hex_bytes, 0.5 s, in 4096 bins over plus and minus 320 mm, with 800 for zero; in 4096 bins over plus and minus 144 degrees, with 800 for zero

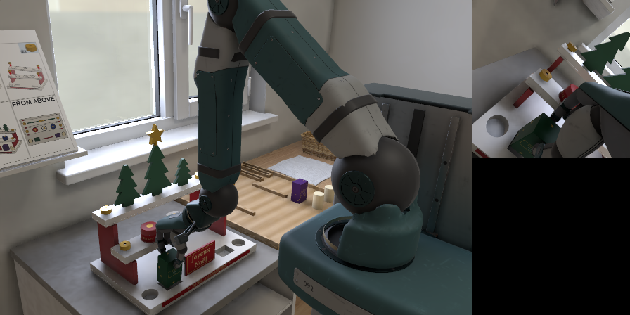R -132 545 799, -8 99 8, -74 -11 66, 18, tips 15 23 124, 15 68 126, 7 45 62. Base. Camera 1439, 1 35 94, 100 -3 0

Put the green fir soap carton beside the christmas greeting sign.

7FC7F28258077FF801F81800800800800800800800800800800800800
